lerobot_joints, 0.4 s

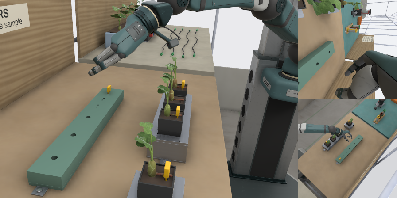R joints 50 53 41 29 -62, 579 -649 1005, -7 -73 -68, 100 -9 -1, 21, tips 15 23 124, 15 73 126, 6 44 74. Torso joints 490. Base. Camera 1150 -462 1199, -90 -11 -41, -14 99 5
{"j1.pos": 49.8, "j2.pos": 53.4, "j3.pos": 40.5, "j4.pos": 29.1, "j5.pos": -61.7, "grip.pos": 21, "thumb_x.pos": 15.2, "thumb_y.pos": 23.0, "thumb_z.pos": 124.2, "index_x.pos": 15.1, "index_y.pos": 73.3, "index_z.pos": 125.9, "middle_x.pos": 6.0, "middle_y.pos": 43.7, "middle_z.pos": 74.3, "t1.pos": 489.9, "forward.pos": 0.0, "left.pos": 0.0, "turn_left.pos": 0.0}

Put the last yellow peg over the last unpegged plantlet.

{"j1.pos": 49.8, "j2.pos": 53.2, "j3.pos": 41.1, "j4.pos": 28.7, "j5.pos": -61.8, "grip.pos": 22, "thumb_x.pos": 15.1, "thumb_y.pos": 22.3, "thumb_z.pos": 124.4, "index_x.pos": 15.0, "index_y.pos": 73.5, "index_z.pos": 125.4, "middle_x.pos": 6.0, "middle_y.pos": 43.7, "middle_z.pos": 73.8, "t1.pos": 489.8, "forward.pos": -12.6, "left.pos": 0.0, "turn_left.pos": -0.1}
